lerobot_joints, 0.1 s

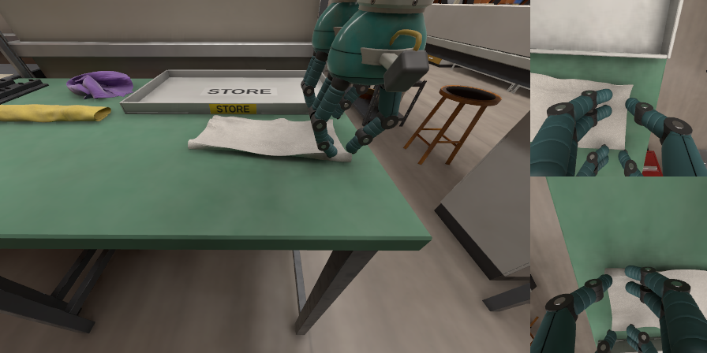R joints 121 43 -126 108 106 -43 -15, 426 -113 32, 5 0 -100, 4 100 0, 15, tips 0 -16 146, 12 16 146, -12 16 147. L joints 102 -12 -91 8 -72 83 -53, 531 -117 36, -3 -1 -100, -2 -100 1, 16, tips 0 17 146, 12 -16 147, -12 -16 147. Torso joints 483. Base. Head 0 43. Camera 191 0 184, 73 0 -68, 0 -100 0
{"right_j1.pos": 120.7, "right_j2.pos": 42.7, "right_j3.pos": -126.2, "right_j4.pos": 107.9, "right_j5.pos": 106.5, "right_j6.pos": -43.0, "right_j7.pos": -14.5, "right_grip.pos": 12, "right_thumb_x.pos": 0.0, "right_thumb_y.pos": -16.5, "right_thumb_z.pos": 145.6, "right_index_x.pos": 11.5, "right_index_y.pos": 15.8, "right_index_z.pos": 146.5, "right_middle_x.pos": -11.5, "right_middle_y.pos": 15.9, "right_middle_z.pos": 146.6, "left_j1.pos": 101.8, "left_j2.pos": -11.5, "left_j3.pos": -91.1, "left_j4.pos": 7.8, "left_j5.pos": -71.7, "left_j6.pos": 83.5, "left_j7.pos": -52.6, "left_grip.pos": 13, "left_thumb_x.pos": 0.0, "left_thumb_y.pos": 17.2, "left_thumb_z.pos": 145.8, "left_index_x.pos": 11.5, "left_index_y.pos": -15.7, "left_index_z.pos": 146.6, "left_middle_x.pos": -11.5, "left_middle_y.pos": -15.8, "left_middle_z.pos": 146.5, "t1.pos": 482.9, "forward.pos": 0.0, "left.pos": 0.0, "turn_left.pos": 0.0, "pan.pos": -0.1, "tilt.pos": 42.9}

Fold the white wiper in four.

{"right_j1.pos": 120.6, "right_j2.pos": 42.6, "right_j3.pos": -126.3, "right_j4.pos": 107.8, "right_j5.pos": 106.4, "right_j6.pos": -42.9, "right_j7.pos": -14.4, "right_grip.pos": 12, "right_thumb_x.pos": 0.0, "right_thumb_y.pos": -16.8, "right_thumb_z.pos": 145.7, "right_index_x.pos": 11.5, "right_index_y.pos": 15.9, "right_index_z.pos": 146.7, "right_middle_x.pos": -11.5, "right_middle_y.pos": 15.6, "right_middle_z.pos": 146.8, "left_j1.pos": 102.0, "left_j2.pos": -9.5, "left_j3.pos": -93.7, "left_j4.pos": 12.0, "left_j5.pos": -69.3, "left_j6.pos": 82.4, "left_j7.pos": -50.7, "left_grip.pos": 13, "left_thumb_x.pos": 0.0, "left_thumb_y.pos": 17.4, "left_thumb_z.pos": 145.9, "left_index_x.pos": 11.5, "left_index_y.pos": -16.0, "left_index_z.pos": 146.7, "left_middle_x.pos": -11.5, "left_middle_y.pos": -15.5, "left_middle_z.pos": 146.2, "t1.pos": 482.8, "forward.pos": 0.0, "left.pos": 0.1, "turn_left.pos": 0.0, "pan.pos": -0.1, "tilt.pos": 42.9}
